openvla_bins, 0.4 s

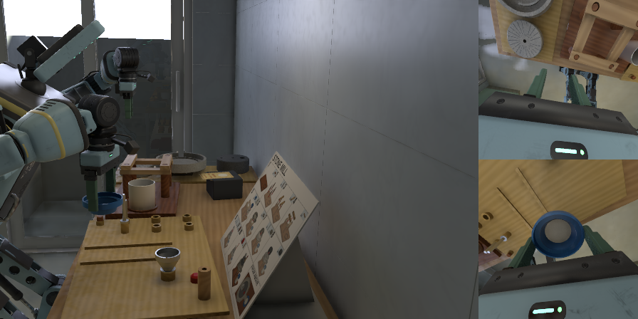R -320 92 1107, -3 97 24, -13 23 -96, 90. L -410 -169 1763, -3 97 26, 10 26 -96, 44. Base. Camera 1358, 3 -97 -24

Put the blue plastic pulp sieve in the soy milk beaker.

128 128 128 128 128 128 186 128 128 128 128 128 128 102 128 176 128
